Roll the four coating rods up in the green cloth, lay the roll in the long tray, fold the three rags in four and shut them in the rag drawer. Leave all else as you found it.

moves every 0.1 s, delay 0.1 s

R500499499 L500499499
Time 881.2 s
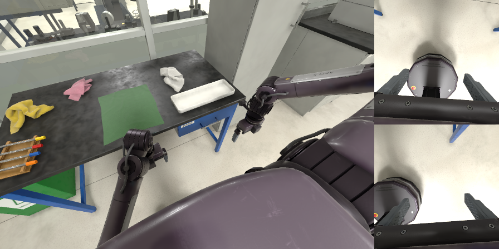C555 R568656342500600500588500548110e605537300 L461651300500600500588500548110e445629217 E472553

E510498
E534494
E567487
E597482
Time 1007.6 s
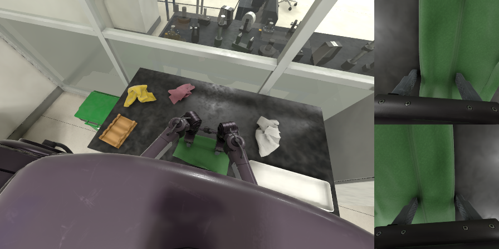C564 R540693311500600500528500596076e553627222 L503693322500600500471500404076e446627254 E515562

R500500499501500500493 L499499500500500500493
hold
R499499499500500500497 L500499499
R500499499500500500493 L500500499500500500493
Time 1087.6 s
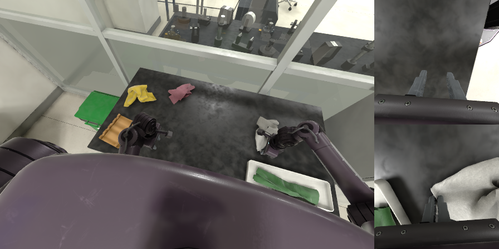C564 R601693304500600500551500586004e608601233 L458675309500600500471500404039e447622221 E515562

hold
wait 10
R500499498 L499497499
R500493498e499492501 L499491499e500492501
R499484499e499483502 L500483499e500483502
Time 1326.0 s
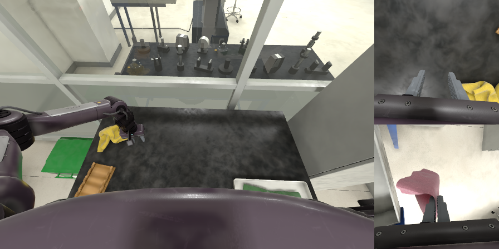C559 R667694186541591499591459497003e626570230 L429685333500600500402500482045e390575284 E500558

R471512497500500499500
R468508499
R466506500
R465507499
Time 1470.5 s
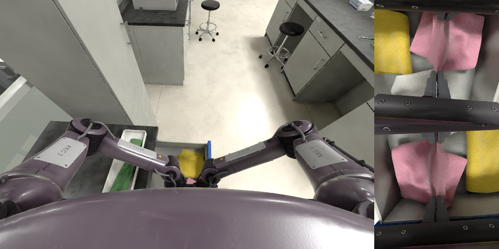C560 R517704268500600503503497600002e578596290 L489704272505600503492503400002e423596292 E500558

R499486494501500501500 L499486493
R499482493501500502500 L498482493501499498500
R499480494501500502500 L498480494
R499479496501500501500 L499479496501500499500
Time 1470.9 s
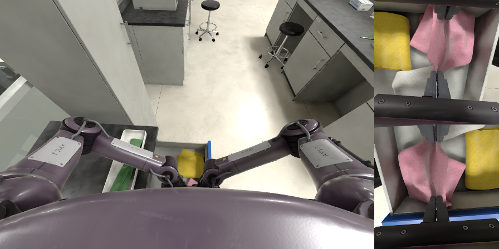C560 R516698266498600504503496600002e580594291 L488697269508600504493504400002e420594292 E500558

R500479498502500501500e504491504 L499479498502500499500e494490504
R499479501502500501500 L499479500502499499500e494490505
R498479502502500501500 L499479501502500499500e495490505
R499478504502500501500 L499479503502500499500
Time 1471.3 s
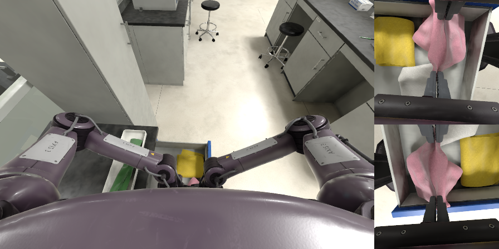C560 R516688266496600507504493600002e582591292 L488688269509599506494507400002e417590294 E500558

R499478504502500501500 L499478504502500499500
R499479505502500501500 L499478504502500499500
R499479505502500501500 L499479505502500500500
R498479507502500501500 L499480506502500500500
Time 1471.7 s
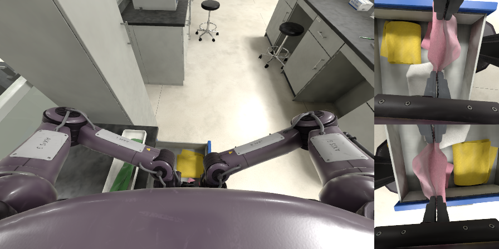C560 R515677269494599510504490599002e584586293 L487677271511599509493510401002e415585295 E500558

R499481508503500500500 L499481507502499500500
R499481509 L499481509502499500500
R498481511502500500500e496485509 L498481510502499500500
R498481511502500500500e493480512 L499481510502499500500
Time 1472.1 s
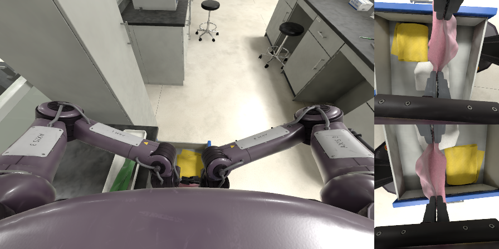C560 R515670272494599513504488599002e584584295 L487670275511599512494513401002e414582297 E500558

R499481510502500499500e491476513 L499481510502500500500e501484507
R499481510502500499500e491473513 L500480509503500500500e504479510
R499480509503500500500e491471512 L500480509503500500500e506474511
R499480509503500500500e491470511 L499480508503500500500e506471510
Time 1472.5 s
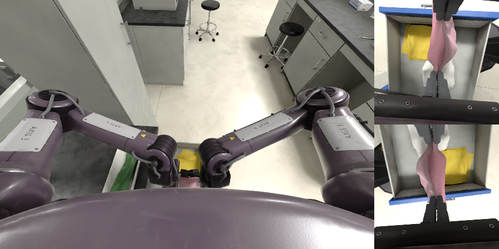C560 R514661277494599516504484599002e580573301 L487661279511598515495516401002e414575299 E500558

R499480508503500500500e491469509 L500480507e506471509
R499481506e492470507 L500482506502500500500e504477505
R500484505502500500500e494472505 L499484505502500500500e502480503
R500489504e496481502 L500488503e502482502
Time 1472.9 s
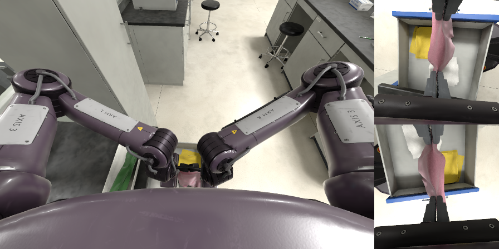C560 R514653281494598519504481598002e576560305 L486653283511598519495519402002e417563303 E500558

R500493501e500492500 L500493501501500500500e503485502
R500496500 L500497500
hold
hold
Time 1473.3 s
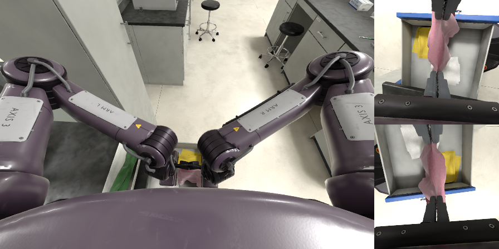C560 R514650282494598520504480598002e575555305 L486650284511597520495520402002e419557304 E500558

hold
hold
hold
hold
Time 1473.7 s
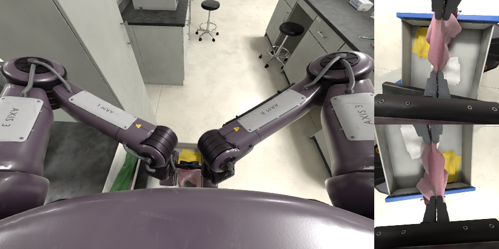C560 R514650282494598520504480598002e575555305 L486650284511597520495520402002e419557304 E500558

hold
hold
hold
hold
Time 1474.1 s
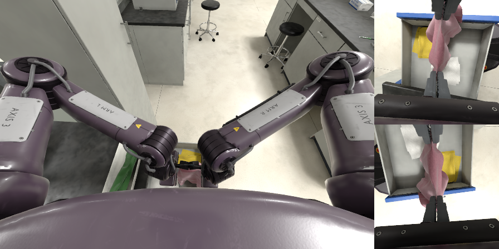C560 R514650282494598520504480598002e575555305 L486650284511597520495520402002e418557304 E500558

hold
hold
hold
hold
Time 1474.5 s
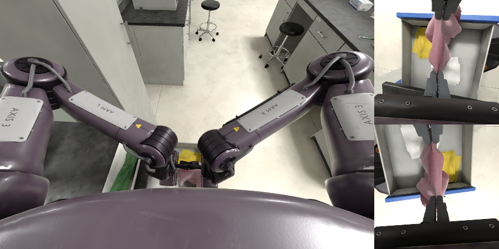C560 R514650282494598520504480598002e575555305 L486650284511597520495520402002e418557304 E500558

hold
hold
hold
hold
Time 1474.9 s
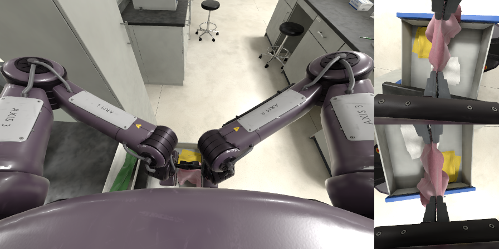C560 R514650282494598520504480598002e575555305 L486650284511597520495520402002e418557304 E500558

hold
hold
hold
hold
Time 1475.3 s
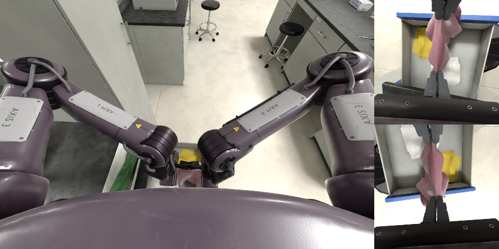C560 R514650282494598520504480598002e575555305 L486650284511597520495520402002e418557304 E500558

hold
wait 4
R499496500501500500500 L500496500501500500500
R499491502502500500500e495486503 L500491502502499500500
R499483505504500499500e490471501 L500483504503499500500e504480502
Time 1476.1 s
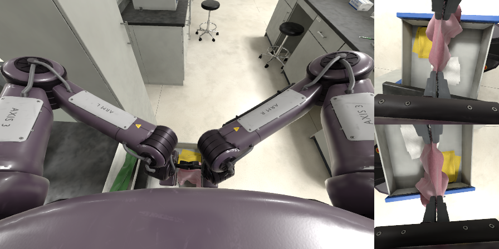C560 R514650282494598521504479598002e574554305 L486650284511597520495521402002e419557304 E500558

R499477508505500499500e490464500 L499477507504500500500e504469502
R499472510505500500500e494461497 L499473510505500500500e501465497
R498470513505500500500e496459493 L499470512506499500500e502461496
R498471516506500499500e498460490 L499471515506499500500e499465495
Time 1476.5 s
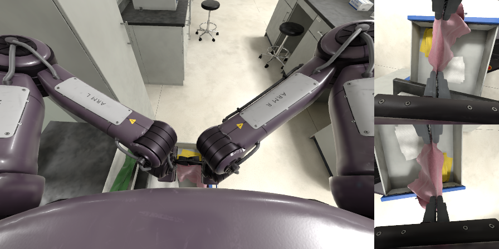C560 R514639287494596528504472596002e569535304 L486639288512596527496527404002e421540304 E500558

R499473518506500499500e503470490 L499473517506499500500e494473492
R498475519506500500500e508480491 L498475518506499500500e494471490
R498476521506500500500e510484491 L498477520506499500500e495471489
R498478523506500500500e509482490 L499478522506499500500e491480489
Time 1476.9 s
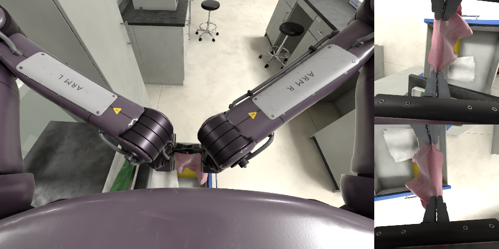C560 R513627296495593536503464593002e571524300 L485627297511593536497536407002e419527300 E500558

R498479525506500500500e505477487 L499479524506499500500e489488491
R498480527507500500500e506480488 L498480526506499501500
R498482528506500500500e508489491 L498482528507499501500
R498485527505500500500 L498485527506499500500
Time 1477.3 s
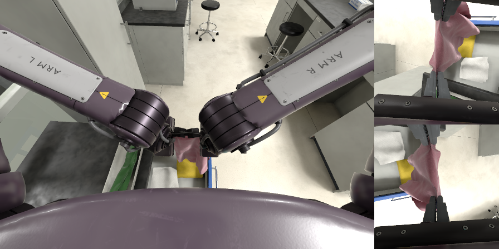C560 R512619306495590544503457590002e573517296 L484619307510590543498543410002e416523297 E500558

R499487525505500500500 L499487524505500500500
R500491517504500500500 L499491517503500500500
R500495510503500500500 L500495509502499500500
L500497503
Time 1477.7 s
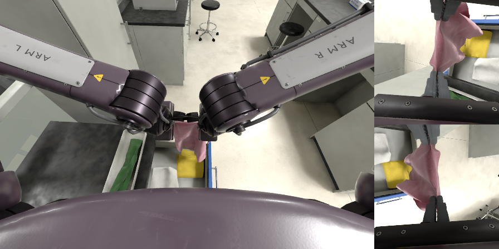C560 R511614317495587550503451587002e576515294 L483614318509587549499549413002e412522294 E500558

R500499499 L500499499501500500500
hold
hold
hold
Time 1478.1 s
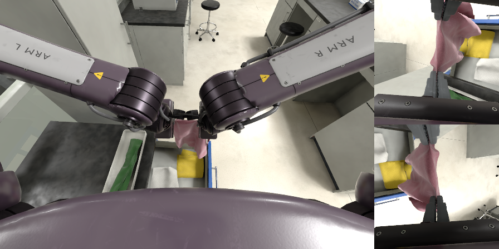C560 R511613318495586550503450586002e576515294 L483613318509586550499550413002e412522295 E500558

R500497499 L500497499
R500491499e500492500 L500491499e499492499
R500484499e499484500 L500484499e500484500
R500478498e500480500 L501477498e499480500
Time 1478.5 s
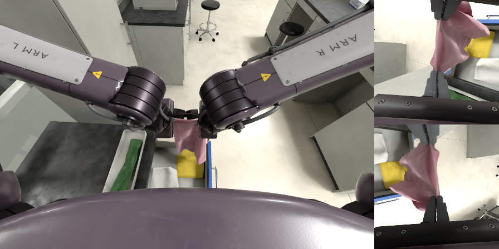C560 R511613318495586550503450586002e576515294 L483613318509586550499550413002e412521294 E500558

R500473498e503478498 L501473498e498478498
R500476498e502480499 L500476499e498480499
R500480499e501482501 L500480499e499482500
R500481499e500482501 L500481499e500482501
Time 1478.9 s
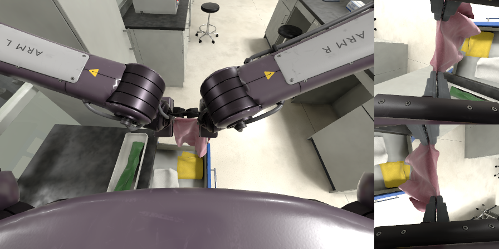C560 R511611318495586550503450586002e577514293 L483611318509586550499550413002e412521294 E500558

R500480499e500481501 L500480499e500481500
R500480499e500482501 L501481499e500481501
R500485498e498484503 L501485498e501484502
R500493498e498491503 L500493498e501492503
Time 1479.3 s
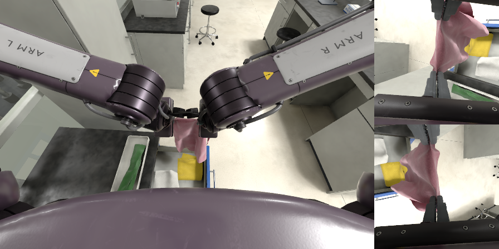C560 R511612318495586550503450586002e577514293 L484612318509586550499550413002e412521294 E500558

hold
hold
hold
hold
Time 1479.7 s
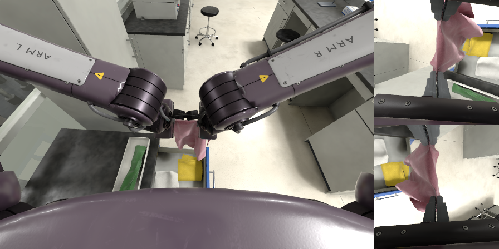C560 R511614318495586550503450586002e576515294 L483614318509586550499550413002e412522295 E500558

hold
hold
hold
hold
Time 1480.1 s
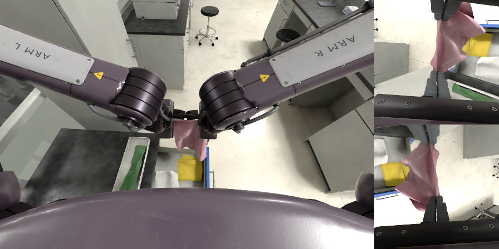C560 R511613318495586550503450586002e576515294 L483613318509586550499550413002e412522295 E500558

hold
hold
hold
hold
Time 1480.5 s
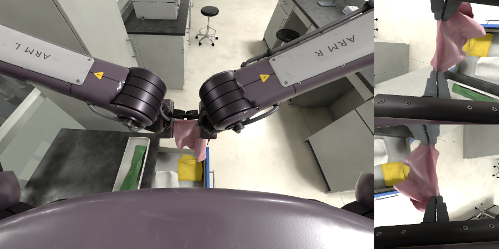C560 R511613318495586550503450586002e576515294 L483613318509586550499550413002e412522294 E500558

hold
hold
hold
hold
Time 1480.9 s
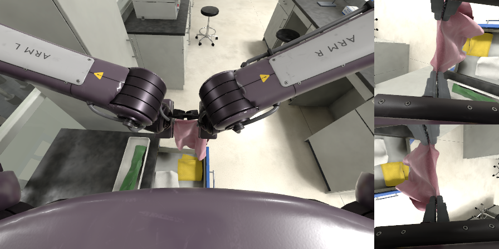C560 R511613318495586550503450586002e576515294 L483613318509586550499550413002e412522294 E500558

hold
B500501503
B500502508
B500503515
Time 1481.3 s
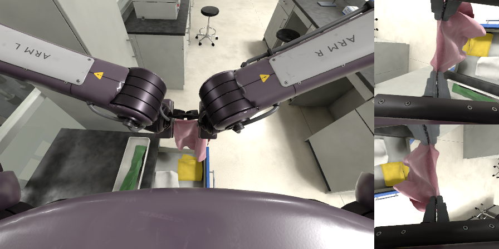C560 R511613318495586550503450586002e576515294 L483613318509586550499550413002e412522294 E500558

B500504522
B500505528
B500507534
B500508541
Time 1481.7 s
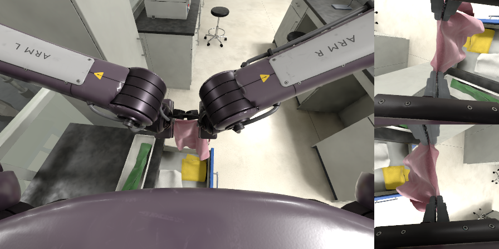C560 R511613318495586550503450586002e576515294 L483613318509586550499550413002e412522294 E500558

B500509547
R499499498500500499500 B500510551
B500511556
R499499499 B499512561
